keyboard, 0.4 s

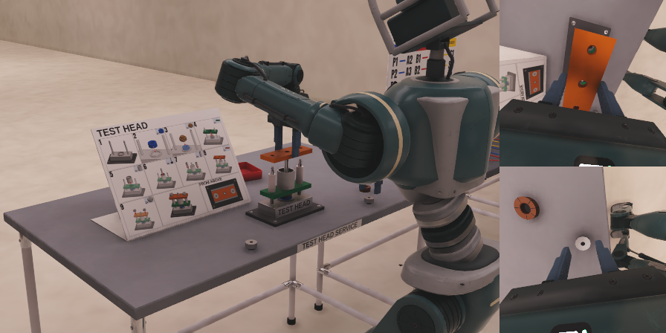R 356 578 1658, 0 100 0, 67 0 -75, 44. L 104 445 1583, 0 100 0, 67 0 -74, 54. Base. Camera 628, 0 30 95, 100 0 0

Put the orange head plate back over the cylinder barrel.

R> f17 q1 L> d1 f17 w1 x10
